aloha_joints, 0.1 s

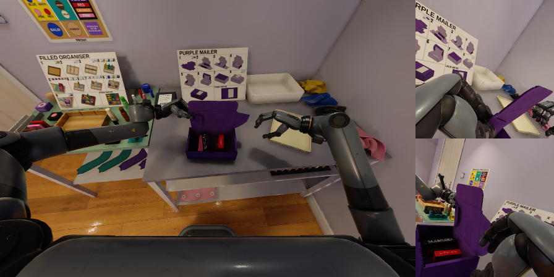R joints -1 41 10 116 98 -67 -26, 503 -227 151, 5 61 -79, 67 57 47, 38, tips 17 20 123, 26 73 124, 6 74 124, -15 74 121. L joints 57 66 -85 92 18 34 126, 580 64 172, -31 -90 -32, -93 35 -7, 1, tips 16 -30 123, 23 -46 123, 6 -48 124, -13 -47 120. Torso joints 604. Base. Head 0 53. Camera 124 0 591, 61 0 -79, 0 -100 0
[0.990, 1.145, -1.488, 1.608, 0.307, 0.588, 2.205, 0.01, 0.016, -0.030, 0.123, 0.023, -0.046, 0.123, 0.006, -0.048, 0.124, -0.013, -0.047, 0.120, -0.024, 0.713, 0.175, 2.028, 1.710, -1.176, -0.458, 0.39, 0.017, 0.020, 0.123, 0.026, 0.073, 0.124, 0.006, 0.074, 0.124, -0.015, 0.074, 0.121, 0.604, 0.000, 0.000, 0.000, 0.000, 0.919]

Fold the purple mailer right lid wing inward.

[0.997, 1.141, -1.499, 1.599, 0.301, 0.595, 2.213, 0.00, 0.021, -0.069, 0.104, 0.021, -0.027, 0.113, 0.006, -0.035, 0.116, -0.013, -0.041, 0.117, -0.019, 0.676, 0.185, 1.984, 1.735, -1.140, -0.372, 0.39, 0.016, 0.019, 0.123, 0.026, 0.074, 0.124, 0.006, 0.074, 0.124, -0.015, 0.074, 0.121, 0.604, 0.000, 0.000, 0.000, 0.000, 0.919]
